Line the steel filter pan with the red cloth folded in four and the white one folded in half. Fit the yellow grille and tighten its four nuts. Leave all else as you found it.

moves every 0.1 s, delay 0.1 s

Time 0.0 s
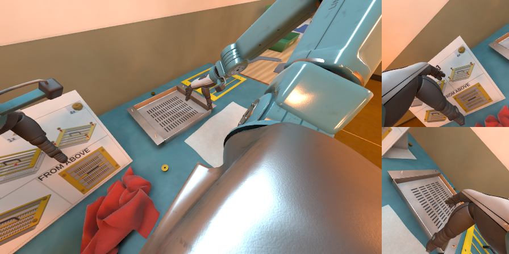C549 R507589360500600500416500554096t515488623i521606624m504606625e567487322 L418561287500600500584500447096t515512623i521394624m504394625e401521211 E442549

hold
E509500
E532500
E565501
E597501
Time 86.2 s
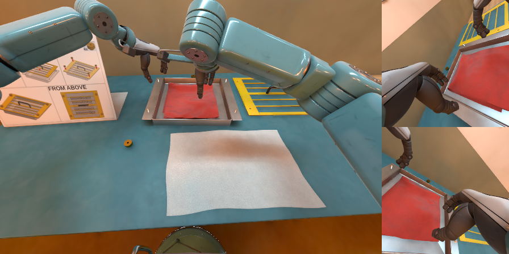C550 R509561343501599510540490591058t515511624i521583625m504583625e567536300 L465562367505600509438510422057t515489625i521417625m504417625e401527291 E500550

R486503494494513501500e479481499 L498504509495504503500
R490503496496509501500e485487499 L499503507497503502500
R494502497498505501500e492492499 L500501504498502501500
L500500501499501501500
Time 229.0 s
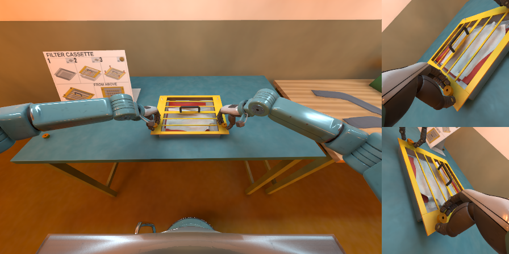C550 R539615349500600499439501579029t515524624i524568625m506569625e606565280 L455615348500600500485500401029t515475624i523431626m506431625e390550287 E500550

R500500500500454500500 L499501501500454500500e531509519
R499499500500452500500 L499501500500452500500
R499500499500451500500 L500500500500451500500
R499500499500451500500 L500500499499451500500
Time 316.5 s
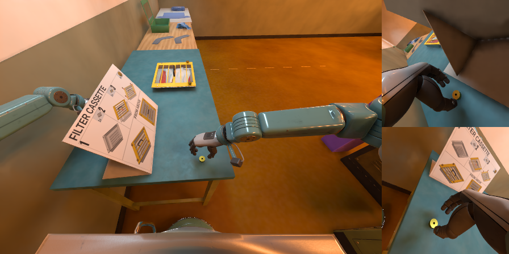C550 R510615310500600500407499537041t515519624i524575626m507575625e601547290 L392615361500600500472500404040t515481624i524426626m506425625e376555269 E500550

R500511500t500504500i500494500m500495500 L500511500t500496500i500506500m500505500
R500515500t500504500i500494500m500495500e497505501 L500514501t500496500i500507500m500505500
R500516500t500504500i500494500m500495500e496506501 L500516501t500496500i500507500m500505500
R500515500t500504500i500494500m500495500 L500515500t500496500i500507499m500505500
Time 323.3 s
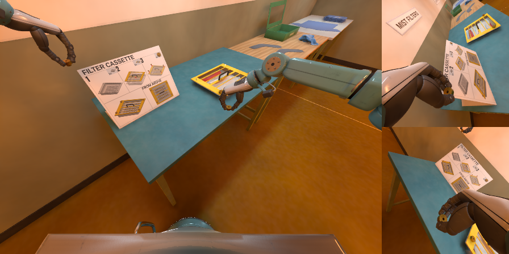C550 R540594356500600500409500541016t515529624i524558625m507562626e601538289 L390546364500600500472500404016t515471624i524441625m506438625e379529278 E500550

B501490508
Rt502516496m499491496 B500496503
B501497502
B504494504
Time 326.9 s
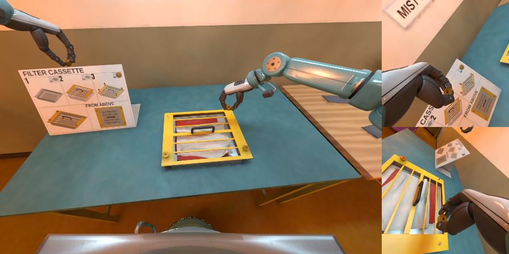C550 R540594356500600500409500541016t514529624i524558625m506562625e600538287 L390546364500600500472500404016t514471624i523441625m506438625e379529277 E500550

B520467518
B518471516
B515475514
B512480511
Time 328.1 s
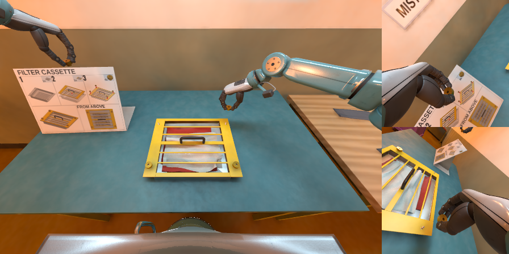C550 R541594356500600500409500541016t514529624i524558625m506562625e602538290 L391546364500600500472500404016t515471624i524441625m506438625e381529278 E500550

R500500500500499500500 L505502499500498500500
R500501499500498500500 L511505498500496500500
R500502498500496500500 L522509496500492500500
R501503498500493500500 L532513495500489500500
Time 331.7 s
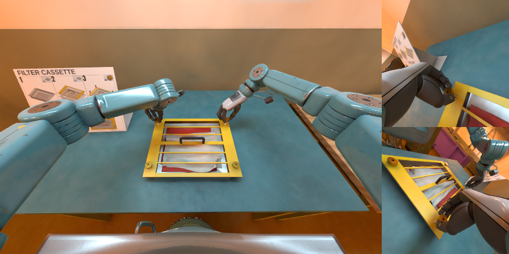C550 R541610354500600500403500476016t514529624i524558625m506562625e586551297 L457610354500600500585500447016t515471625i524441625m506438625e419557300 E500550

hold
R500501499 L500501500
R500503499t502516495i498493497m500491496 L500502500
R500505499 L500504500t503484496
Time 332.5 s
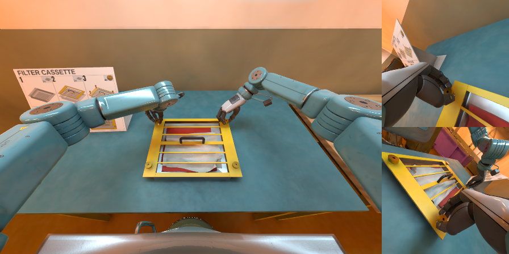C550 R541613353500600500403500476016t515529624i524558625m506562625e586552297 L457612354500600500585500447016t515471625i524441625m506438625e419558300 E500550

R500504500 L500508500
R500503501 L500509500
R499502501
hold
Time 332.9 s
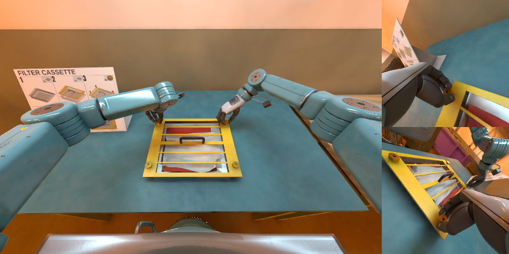C550 R541615353500600500403500476016t515529624i524558625m506562625e586553297 L457613355500600500585500447016t515471625i524442625m506438625e419558300 E500550

hold
R500500500 L500507500
R500499500i499494498m500493497 L500506500
R499498501 L500504499
R499496501 L500502499
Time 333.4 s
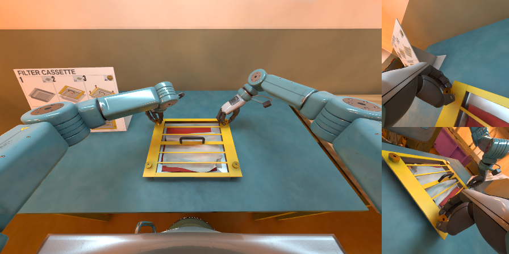C550 R541615353500600500403500476016t515529624i524558625m506561625e586553297 L457613355500600500585500447016t515471625i524442625m506438624e419558300 E500550

L501502500
hold
R498497501 L501504499
R498499501e499496502 L501505499
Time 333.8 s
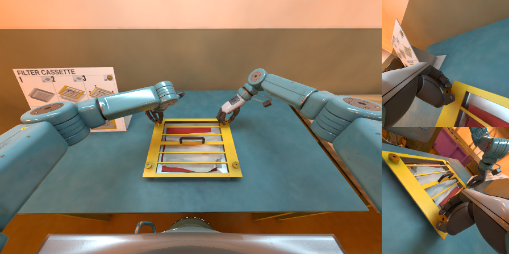C550 R541614353500600500403500476016t515529624i524558625m507562625e586553297 L457612355500600500585500447016t515471625i524442625m506438625e419558299 E500550

R499503500 L501506500
R499504500 L501507500
R499504500 L501508499
R499504500 L501508499
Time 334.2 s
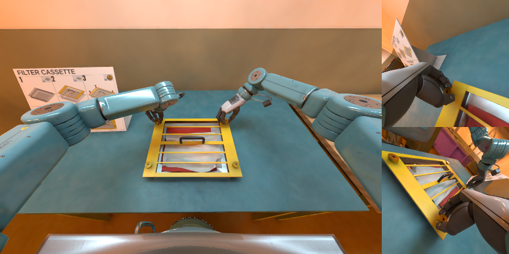C550 R541614353500600500403500476016t515529624i524558625m507562625e586552297 L457612355500600500585500447016t515471625i524442625m506438625e419558300 E500550

Le501500500
hold
hold
hold
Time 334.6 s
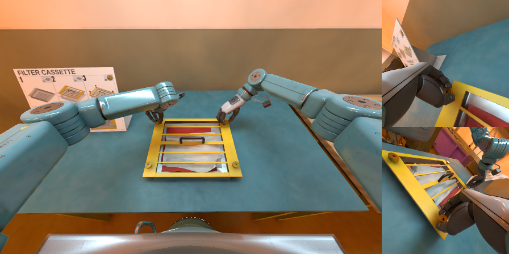C550 R541614353500600500403500476016t515529624i524558625m507562625e585552298 L457613355500600501585500447015t515471625i524442625m506438625e419558300 E500550

R499501501 L501507500
R499499501 L501505500
R499498501 L501504499
R499497500 L500503499
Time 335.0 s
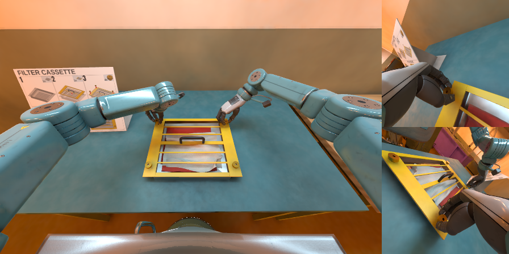C550 R541614353500600500403500476016t515529624i524558625m507562625e585552298 L457613355500600500585500447016t515471625i524442625m506438624e419557300 E500550

R500498500 L499502499
R501499500
R501501500 L499504500
R501502499 L499505500
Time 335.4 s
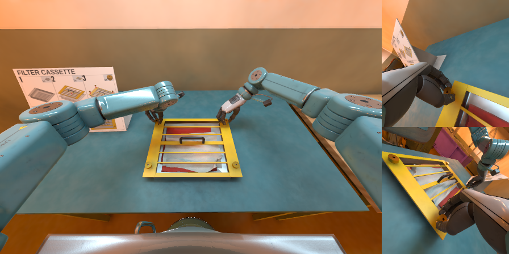C550 R541613353500600500403500476016t515529624i524558625m507562625e586551297 L457612354500600500585500447016t515471625i524442625m506438625e419557299 E500550

R501504500 L499506499
R500504500 L499507499
R500504500 L499508500
hold
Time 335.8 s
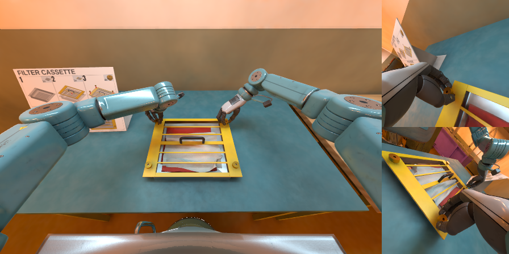C550 R541614353500600500403500476016t515529624i524558625m507562625e586552297 L457613355500600500585500447016t515471625i524442625m506438625e418558300 E500550

hold
R500501501
R500499501 L499505499
R499498501 L500504499t501484495m500505499
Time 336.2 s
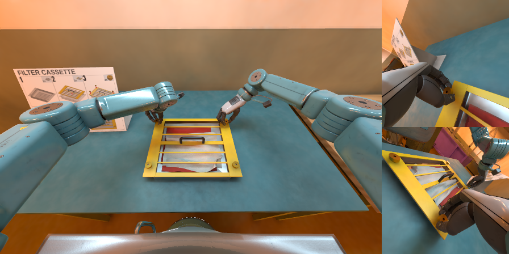C550 R541614353500600500403500476016t514529624i524558625m507562625e586552297 L457613355500600500585500447016t515471625i524442625m506438625e419558300 E500550

R499496501 L500502500
hold
R498498501 L501502500
R498501501 L501503500
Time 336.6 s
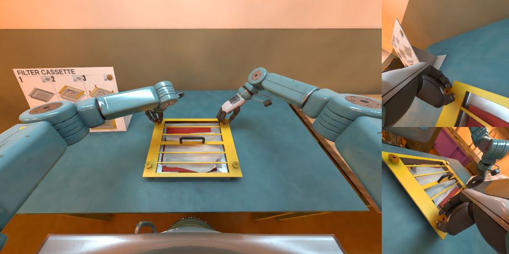C550 R541613353500600500403500476016t515529624i524558625m507562625e586552297 L457612355500600500585500447016t515470624i524442625m506437625e419557299 E500550

R498502500 L501505501
R498503500 L501506500
R498504500t501517495i499495499 L501507500
R498504501 L500508500t504485496m500507498
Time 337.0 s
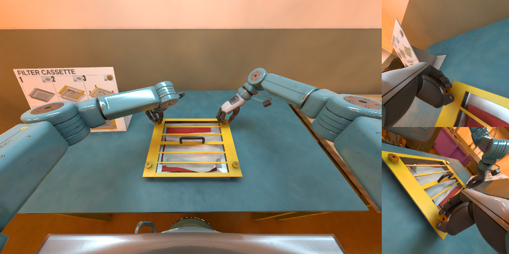C550 R541614353500600500403500476016t515529624i524558625m507562625e586552297 L457613355500600500585500447015t514470624i524442625m506437626e419558300 E500550

hold
R498502501
hold
hold
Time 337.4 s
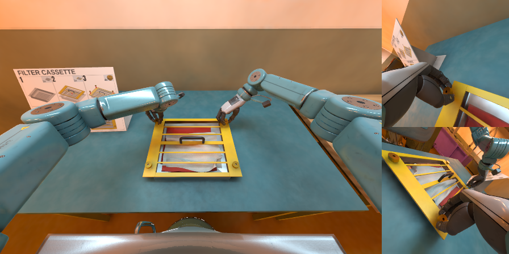C550 R541614353500600500403500476016t515529624i524558625m507562625e585552298 L457613355500600500585500447015t514470624i524442625m506437626e419558300 E500550

R498501501 L501506500
R498499501 L501505500
R498498500 L500504500
R498496500 L500502499
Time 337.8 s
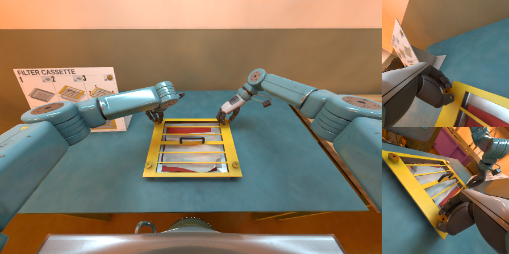C550 R541614353500600500403500476016t515529624i524558625m507562625e585552297 L457613355500600500585500447015t514470624i524442625m506437626e419558300 E500550

L501502498
R499498500
R499500499 L501503499
R499501499 L501504499
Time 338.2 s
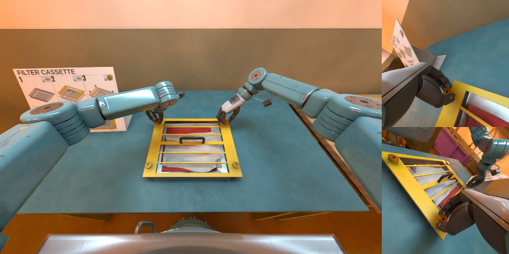C550 R541613353500600500403500476016t515529624i524558625m507562625e586552297 L457612354500600500585500447016t515470624i524441625m506437626e419558299 E500550

R499503499 L501506499m500508497
R499504500 L501507499
R499504500 L501508499
hold
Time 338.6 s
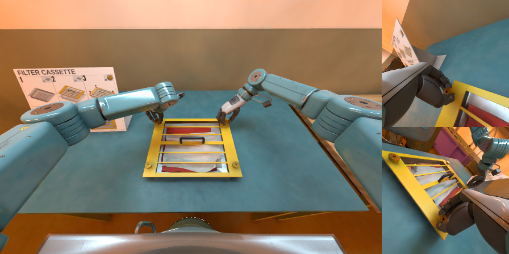C550 R541614353500600500403500476016t515529624i524558625m507562625e586552297 L457613355500600500585500447015t515470624i524441625m507437625e419558300 E500550

R499502500
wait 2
R499501500 L501506499
R499500500 L501505499
R499498500 L501504499
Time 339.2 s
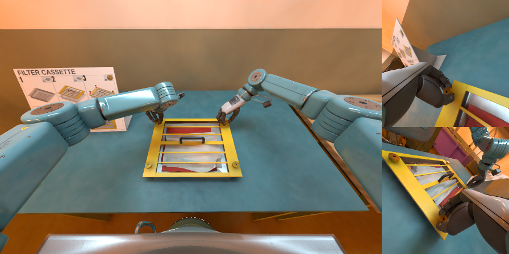C550 R541614353500600500403500476016t515529624i524558625m507562625e586552297 L457613355500600501585500447015t515470624i524442625m507437625e419558300 E500550

R499497501 L501502499
R499497501 L502502499
R500498502 L502502500
R500500502 L502503500
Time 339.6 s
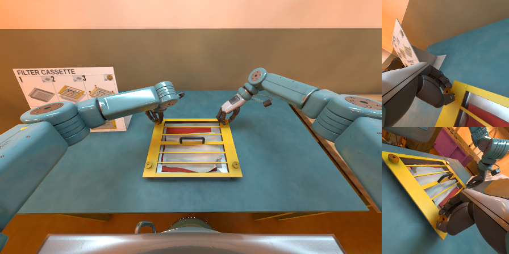C550 R541613353500600500403500476016t515529624i524558625m507562625e586552297 L457612354500600500585500447016t515470624i524441625m507437625e419558299 E500550

R500502501 L501503500
R500503501 L501504500
R500504501 L501504500
R500504501 L501503500
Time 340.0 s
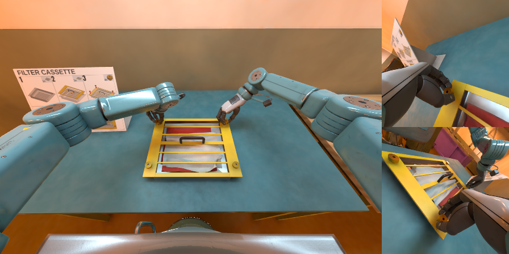C550 R541614353500600500403500476016t515529624i524558625m507562625e585552297 L458614355500600500585500447016t515470624i524441625m507437625e420558299 E500550

L501502500
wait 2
R499501501 L501500499
R499500501 L501499499
R499498501 L500497500
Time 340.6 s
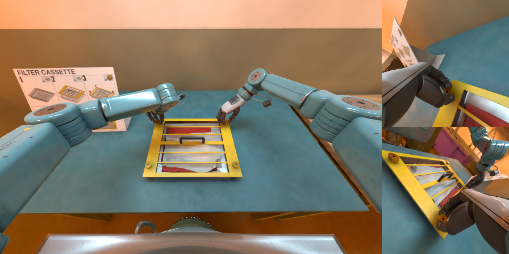C550 R541614353500600500403500476016t515529624i524559625m507562625e585553297 L458614355500600500585500447016t516470624i524441625m507437625e420559299 E500550

R499497501 L499496500
R498497501 L498496500
L498496500
R498500500 L498497500
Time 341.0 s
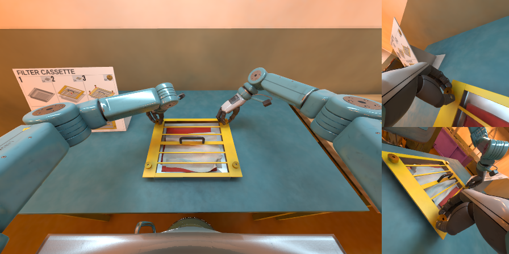C550 R541613353500600500403500476016t516529624i524559626m507562625e585552297 L457614354500600500585500447016t516471625i524441625m507438625e419559299 E500550

L498502500
R499503500 L499504500
R499504500 L499504500
R499504500
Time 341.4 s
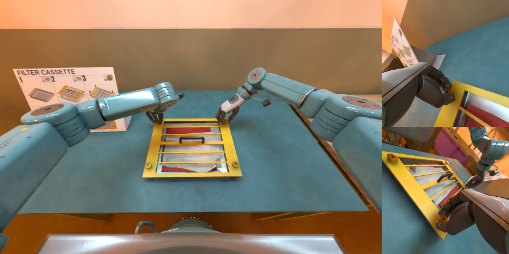C550 R541614353500600500403500476016t515529624i524559626m507562625e585552297 L457614354500600500585500447016t516471625i524442625m507438625e419559299 E500550

L499502500
R499502500
hold
hold
R499501500 L499500501
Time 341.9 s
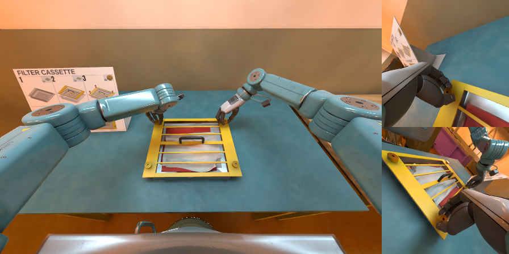C550 R540614353500600500403500476016t515529624i524558625m507562625e585553297 L457614354500600500585500447016t516471625i524442625m507438625e419559299 E500550

R499500500 L499499501
R500498500 L500497500e499495501
R501497499 L500496500
R502497499 L500496499
R503498498
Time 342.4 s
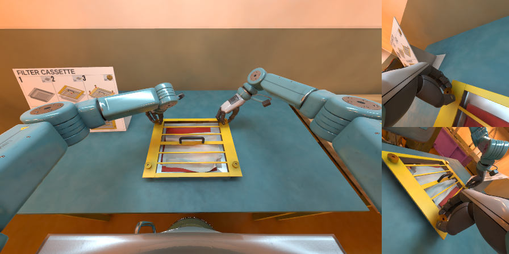C550 R541614353500600500403500476016t515529624i524558625m507562625e585552297 L457614354500600500585500447016t516471625i524442625m507438625e419558299 E500550

R503500498 L500497499
R502502499 L500501499
R502504500 L500504499i498507497
R501505499 L500504499
